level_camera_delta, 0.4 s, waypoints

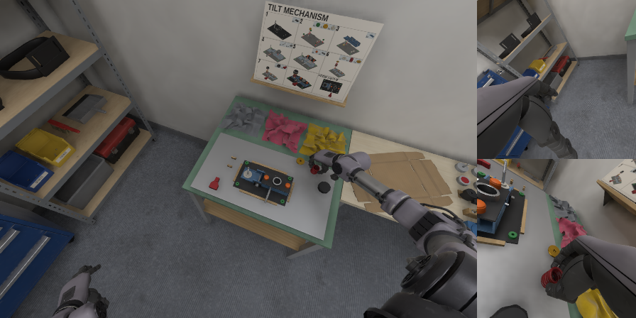R 361 856 442, 0 100 0, -58 0 81, 27, tips 15 25 124, 22 66 126, 5 68 125, -11 40 63, -27 38 57. L -447 779 -23, 0 100 0, 58 0 -81, 96, tips 15 12 123, 26 -105 124, 5 -106 125, -16 -106 122, -40 -102 103. Base. Head -36 60. Camera 1668, 0 87 50, 100 0 0

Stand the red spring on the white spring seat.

R448471496500500500484t501509498i500494498m500497499r500500495l500500497 B500500500 E500500
